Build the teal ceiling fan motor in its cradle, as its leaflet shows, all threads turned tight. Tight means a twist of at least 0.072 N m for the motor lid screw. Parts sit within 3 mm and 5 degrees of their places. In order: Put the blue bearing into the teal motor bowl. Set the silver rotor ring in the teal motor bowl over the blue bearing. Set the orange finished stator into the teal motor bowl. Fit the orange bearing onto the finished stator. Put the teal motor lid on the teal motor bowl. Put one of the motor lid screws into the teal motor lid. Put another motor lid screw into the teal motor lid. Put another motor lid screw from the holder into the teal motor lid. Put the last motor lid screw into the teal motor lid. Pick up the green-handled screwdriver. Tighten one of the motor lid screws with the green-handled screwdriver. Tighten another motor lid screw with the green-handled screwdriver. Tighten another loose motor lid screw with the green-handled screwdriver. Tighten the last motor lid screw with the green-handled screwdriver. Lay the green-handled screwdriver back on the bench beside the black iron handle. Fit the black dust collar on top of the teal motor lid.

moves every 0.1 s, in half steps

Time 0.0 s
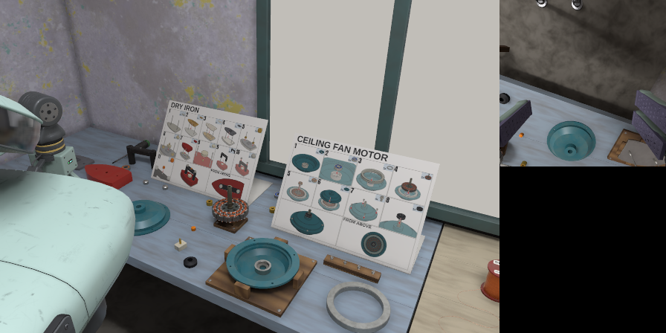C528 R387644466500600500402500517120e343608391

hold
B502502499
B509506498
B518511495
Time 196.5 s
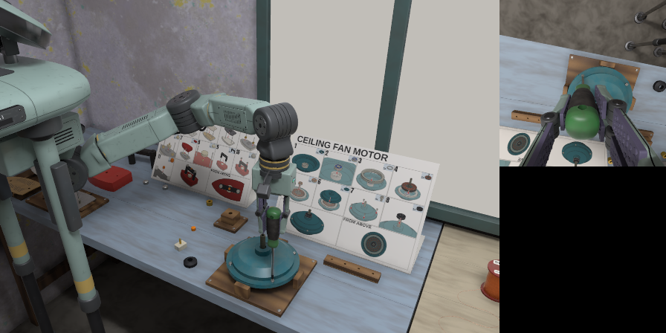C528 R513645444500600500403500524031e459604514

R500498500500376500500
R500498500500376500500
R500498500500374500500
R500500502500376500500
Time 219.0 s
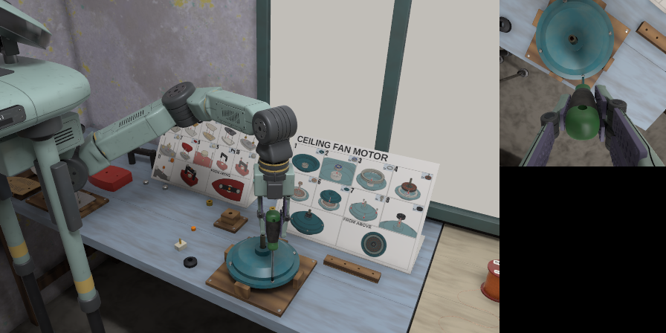C528 R513647444500600500600500499031e457599514

R500504500500584500500
R500502500500608500500
R500502500500614500500
R500502500500612500500
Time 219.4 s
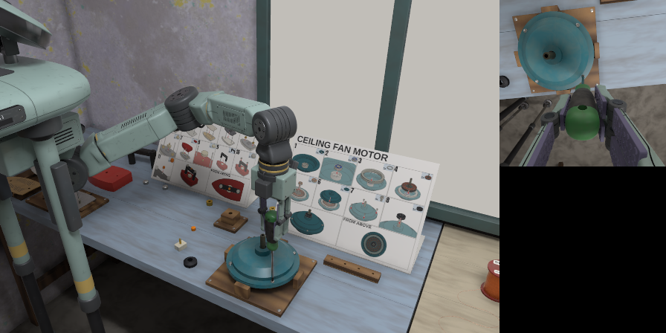C528 R513647444500600500573500432031e459602515

R500502500500614500500
R500502500500612502500
R502502500500612502500
R500502500500616502500
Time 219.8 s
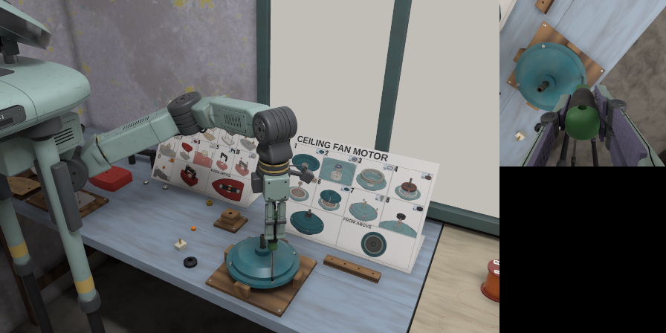C528 R513647444500600500502500400031e460606515

R500502500500612502500
R500502500500612500500
R500502500500612502500
R500502500500612502500
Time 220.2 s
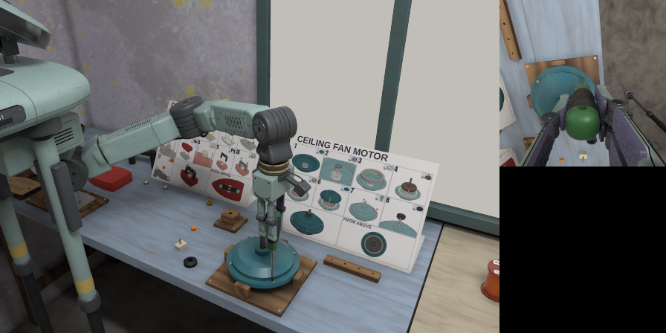C528 R513647444500600500431500428031e461608515

R500502500500614502500
R500502500500612502500
R500502500500612502500
R500502500500612500500
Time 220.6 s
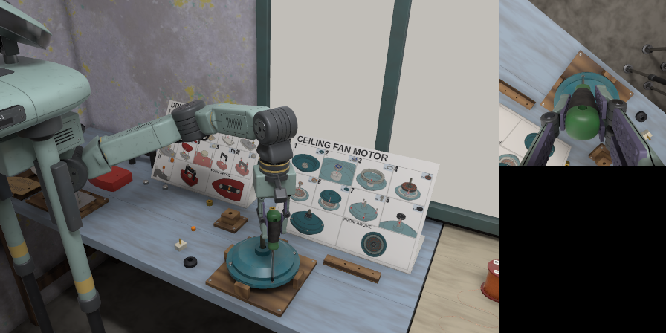C528 R513647444500600500400500498031e462611514

R498502500500612500500e500500500
R500502498500598500500e496488499
R500502498500578502500
R500502500500548502500
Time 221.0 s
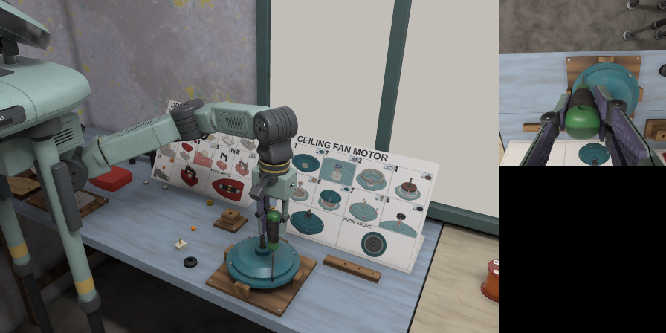C528 R513647444500600500418500558031e461610514

R500502500500520500500
hold
hold
R500502500500526500500
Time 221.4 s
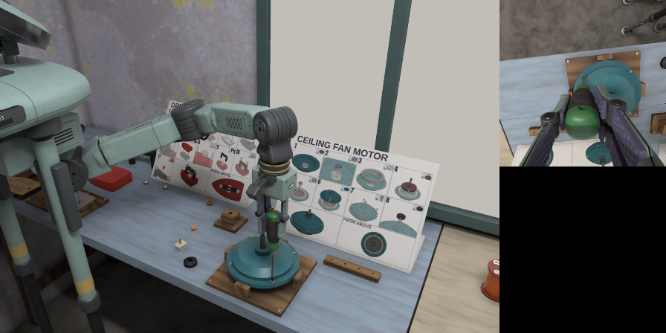C528 R513647444500600500421500561031e462610514

R498502500500554500500
R498502500500570500500
R500502500500564500500
R500502500500542502500
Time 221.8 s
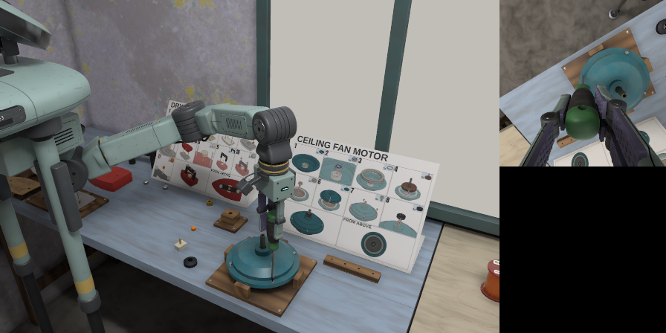C528 R513647444500600500454500589031e462611515

hold
hold
R500502500500502500500
hold
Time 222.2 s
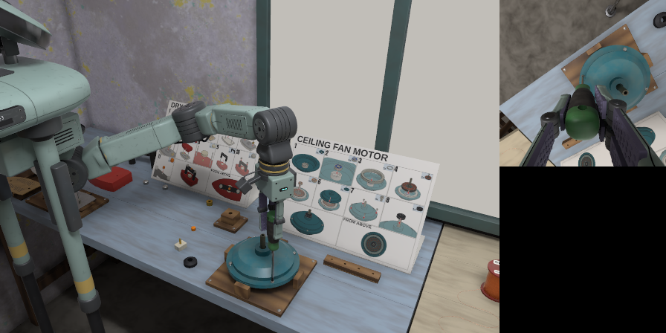C528 R513647444500600500458500591031e462611514

R500502500500504500500
R500502500500516500500
R498502500500532500500
R500502500500540500500
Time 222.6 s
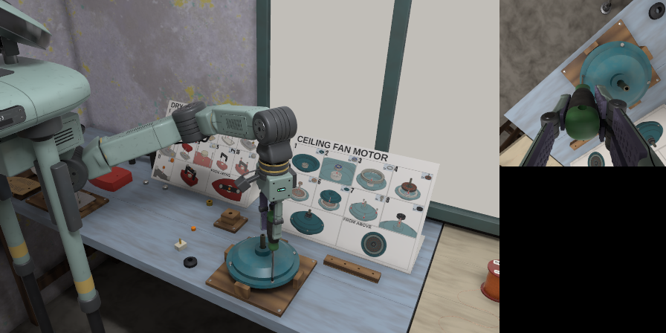C528 R513647444500600500471500596031e462612514

R500502500500540500500e500496500
R500502500500526500500
hold
R500502500500504500500
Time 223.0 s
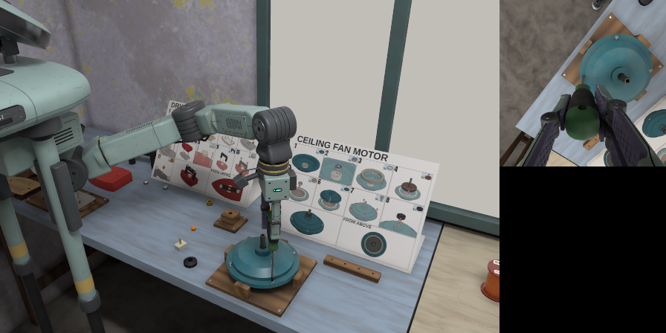C528 R513647444500600500485500599031e462611515

hold
hold
R500500500500494500500
R500494500500486500500
R500476500500488500500
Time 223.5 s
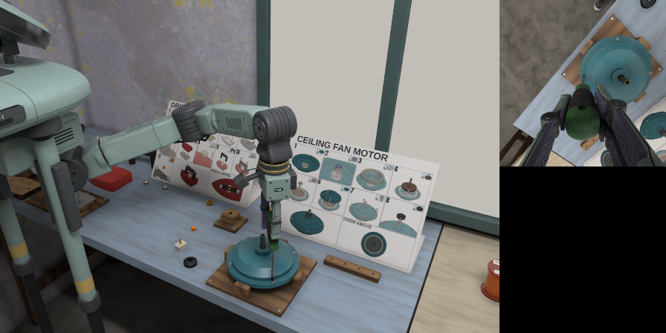C528 R513646444500600500480500598031e462611515

R498456500500488500500
R493450502502466500500
R486458507502436500500
R481474512500408500500
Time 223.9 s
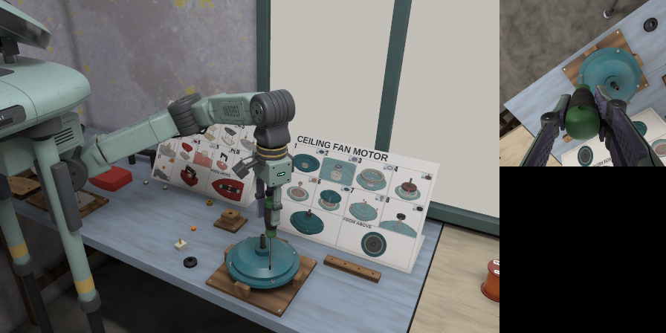C528 R511637445500600500450500587031e460606513

R478488515500392500500
R478498515500384500500
R478500515500382500500
R476500514500382500500
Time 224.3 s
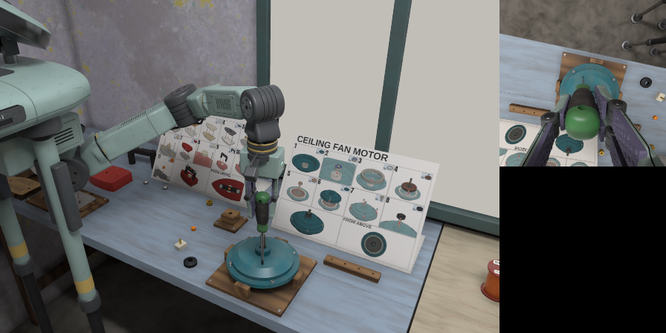C528 R506637448500600500403500524031e457601519

R476498514500382500500
R476498514500382502500
R476498514500384500500e481478524
R476498514500382500500e486488523
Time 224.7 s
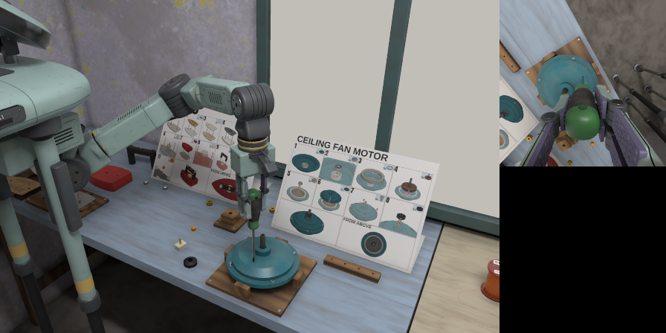C528 R501637451500600500417500444031e454596524

R476498514500382500500e490496524
R476498514500382502500e492500523
R476498514500380500500e496508522
R476498512500382500500e493500521
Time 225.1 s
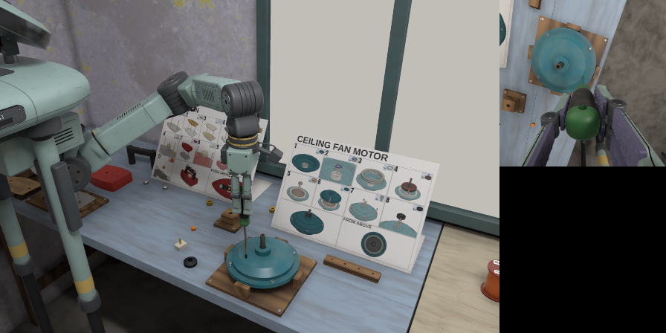C528 R496636454500600500486500401031e452596529

R478500515500384500500e493502521
R478498515500382502500e489494520
R476498514501382502500e491502520
R476498514502382500500e487492517
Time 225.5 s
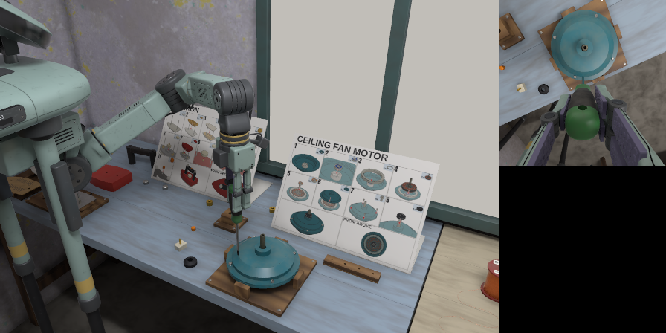C528 R491636457500600500564500423031e450596534

R476498514502384500500e491502520
R478498513500394500500e487496519
R481500512500404500500e481484516
R486498507500428500500
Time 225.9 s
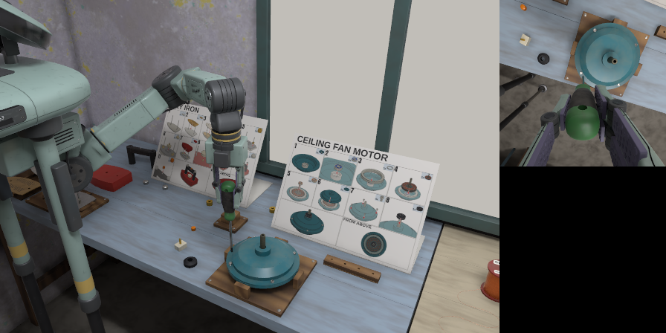C528 R487636460500600500599500484031e447594537

R491498504500452500500
R495500503500476502500
hold
R500500500500498500500
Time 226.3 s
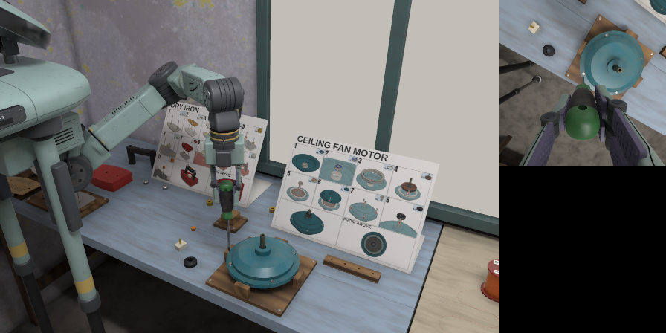C528 R486636460499600500600501499031e445592538

hold
hold
R500514500
R500528500500502500500
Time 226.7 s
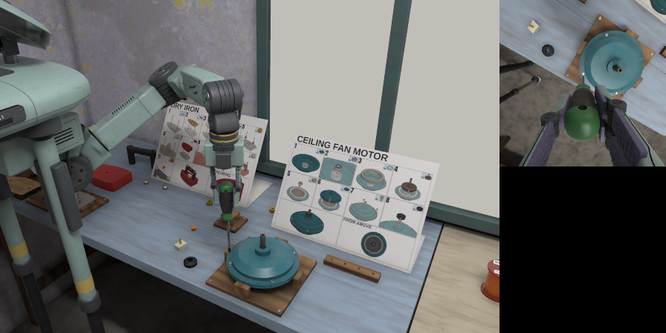C528 R486638460500600500600500500031e445592538

R500536500
R500532500500500500500
R500526500
R500518500
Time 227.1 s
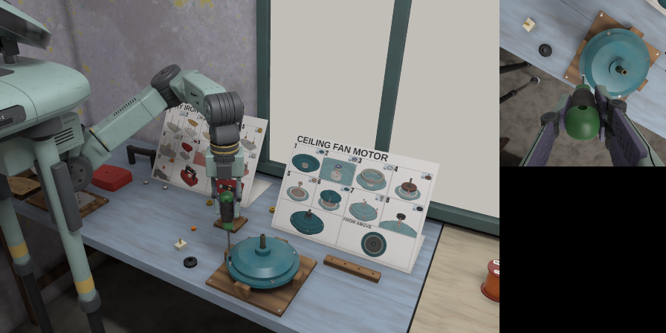C528 R486644460500600500600500500031e445594539

R500514502
R500512502500508500500
R500508500500546500500
R500504500500588500500e519540505
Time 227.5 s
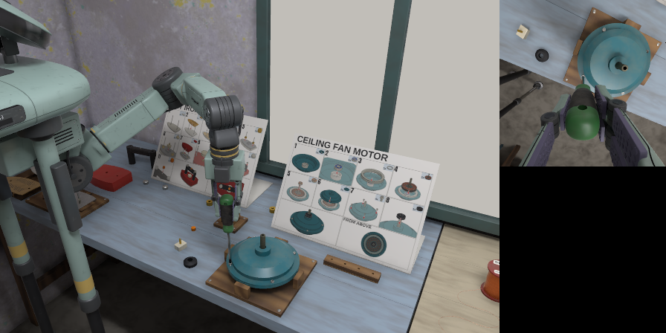C528 R486646460500600500598500480031e446596540

R502504500500612500500
R502504500500620502500
R502504500500618502500
R500504500500618500500
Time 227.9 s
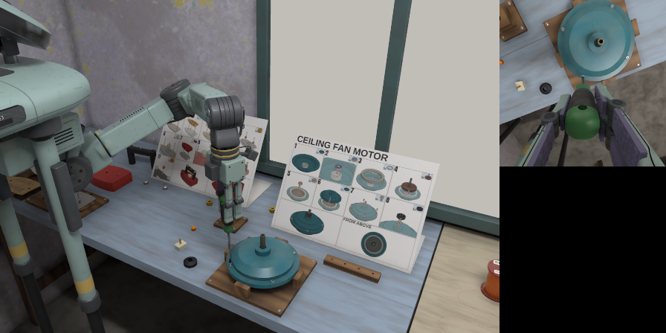C528 R487646460500600500551500414031e450604540

R500504500500618500500
R500504500500618500500e506516501
R502504500500620502500
R500502500500620502500e500500502
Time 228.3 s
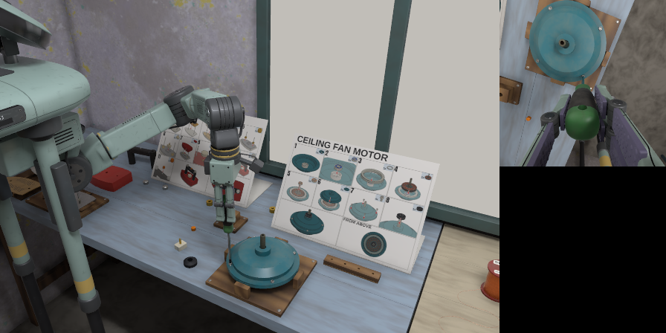C528 R487646460500600500470500405031e452609540

R500502500500618500500e500500502
R500502500500618500500e498496501
R500502500500620502500e500500500
R500502500500620502500e502504499
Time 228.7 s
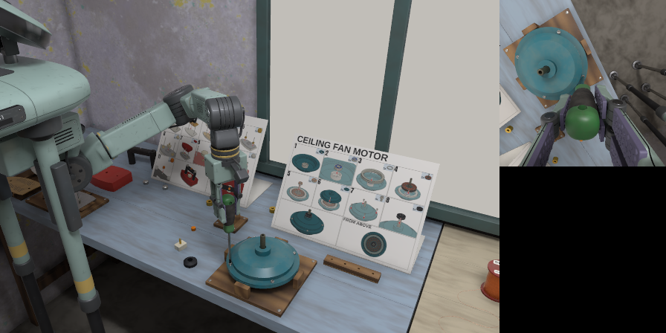C528 R487646460500600500410500457031e452608540

R500502500500618500500e500498500
R500502500500620500500
R500502500500618500500e499494498
R500502498502620500500
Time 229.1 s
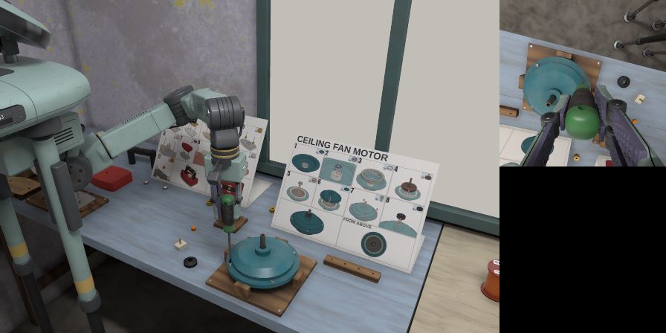C528 R487646460500600500408500539031e452609540

R500500500500616500500e500498498
R500500500500616500500e500498500
R500500500500618500500e500502500
R498500500502620500500e499496498
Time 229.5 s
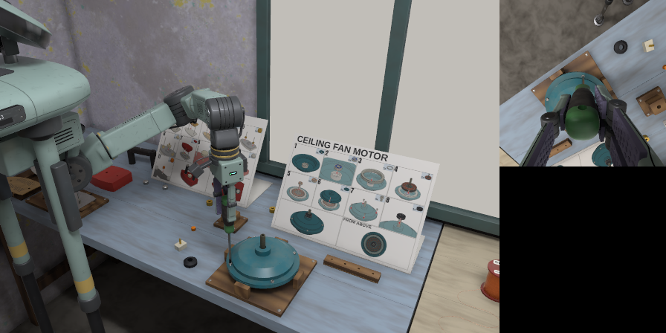C528 R487646460500600500467500594031e452609540

R498500500502618500500
R500500500500610500500e498492501
R500500500500574500500e493484502
R500500500500528500500
